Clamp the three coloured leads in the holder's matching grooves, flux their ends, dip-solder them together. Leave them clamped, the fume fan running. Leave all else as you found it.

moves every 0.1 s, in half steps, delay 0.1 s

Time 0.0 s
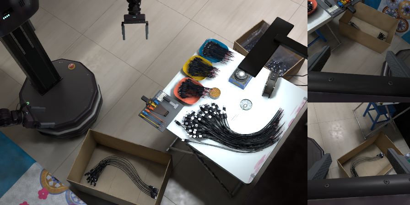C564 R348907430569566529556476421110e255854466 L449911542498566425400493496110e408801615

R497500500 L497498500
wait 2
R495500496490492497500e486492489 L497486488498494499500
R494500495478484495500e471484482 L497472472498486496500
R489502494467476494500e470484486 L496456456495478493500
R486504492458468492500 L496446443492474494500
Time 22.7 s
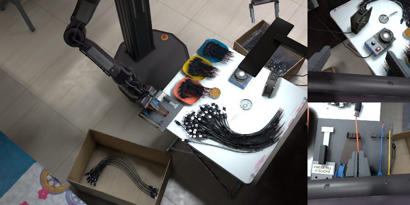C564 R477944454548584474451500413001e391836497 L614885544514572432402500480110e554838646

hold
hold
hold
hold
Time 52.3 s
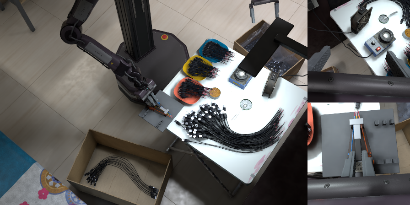C564 R474942462542585468439500421011e387835501 L615885544514572432402500480110e554838646

hold
hold
hold
hold
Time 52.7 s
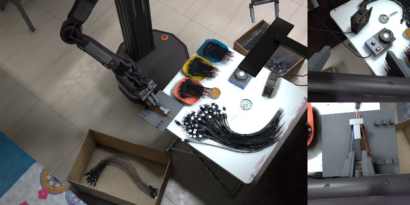C564 R474942462542585468439500421011e387835501 L615885544514572432402500480110e554838646

hold
hold
hold
hold
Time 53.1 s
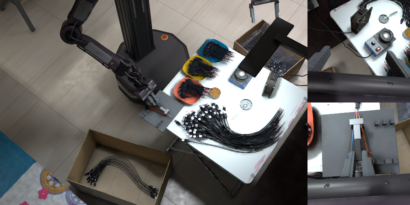C564 R474942462542585468439500421011e387835501 L615885544514572432402500480110e554838646

hold
hold
hold
hold
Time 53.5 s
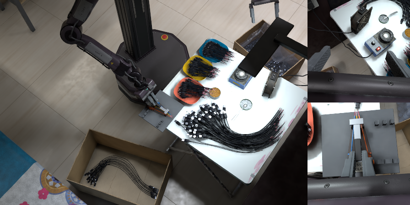C564 R474942462542585468439500421011e387835501 L615885544514572432402500480110e554838646

hold
hold
R497508500
R497516500
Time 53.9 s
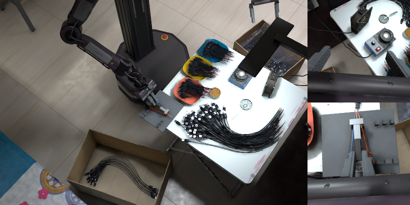C564 R474943462542585468439500421011e387835501 L615885544514572432402500480110e554838646

R498516499e510516510
R498514499
R499514502
R498516503
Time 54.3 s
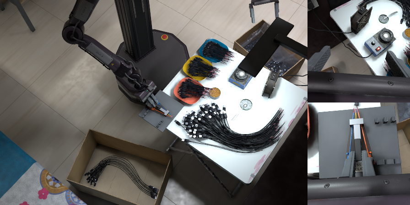C564 R474945461543584468439500421011e388837503 L614885544514572432402500480110e554838646

R498520503
R496526502500500503500
R497530500
R496536502
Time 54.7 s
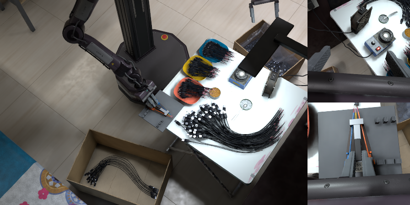C564 R474945461543584466439499421011e389838503 L614885545514572432402500480110e554838645

R496536502503500502500
hold
hold
hold
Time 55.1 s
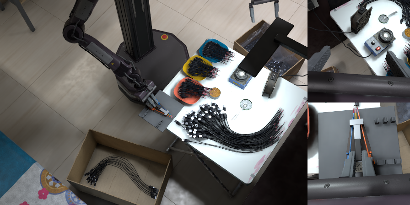C564 R474946461544583466439500421011e389838503 L614885545514572432402500480110e554838645

hold
hold
hold
hold
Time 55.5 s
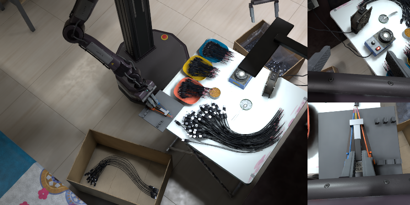C564 R474946461544583466439500421011e389838503 L614885545514572432402500480110e554838645

hold
R496522502
R496508502
R498500503
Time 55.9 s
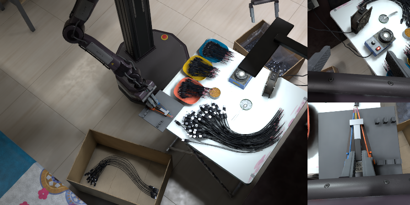C564 R474945461543584467439500421011e388838503 L615885544514572432402500480110e554838645

R498492503
R498490503
hold
hold
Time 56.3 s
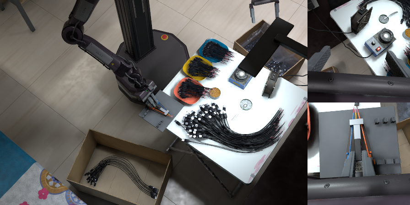C564 R474944462542585468439500421011e388837502 L615885544514572432402500480110e554838646

hold
hold
hold
hold
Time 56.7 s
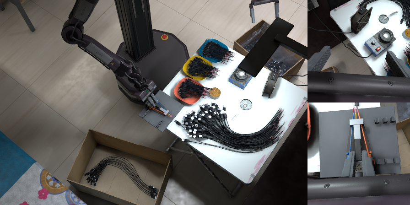C564 R474944462542585468439500421011e388837502 L615885544514572432402500480110e554838646

hold
hold
hold
hold
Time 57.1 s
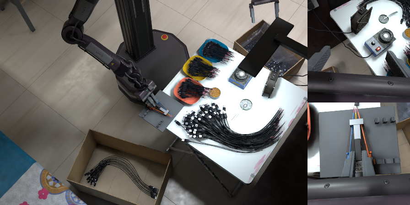C564 R474944462542585468439500421011e388837502 L615885544514572432402500480110e554838646

hold
hold
hold
hold
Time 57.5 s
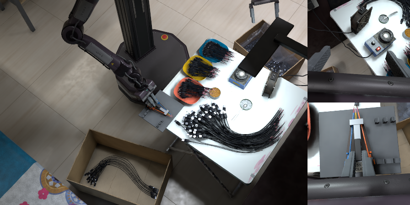C564 R474944462542585468439500421011e388837502 L615885544514572432402500480110e554838646

hold
hold
hold
hold
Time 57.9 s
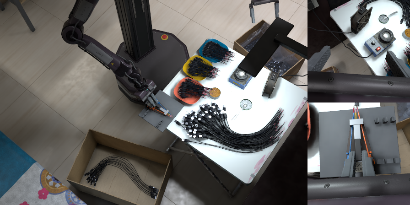C564 R474944462542585468439500421011e388837502 L615885544514572432402500480110e554838646

hold
hold
R498504499
R498508499500500500510
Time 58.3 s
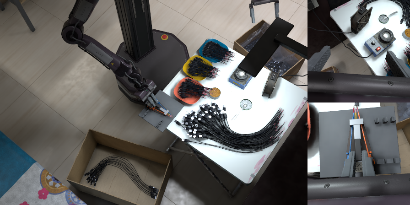C564 R474945462542585468439500421011e388837502 L615885544514572432402500480110e554838646

R499506502
R499500502500500500538
R498486503498500499500
R495470506497500495500
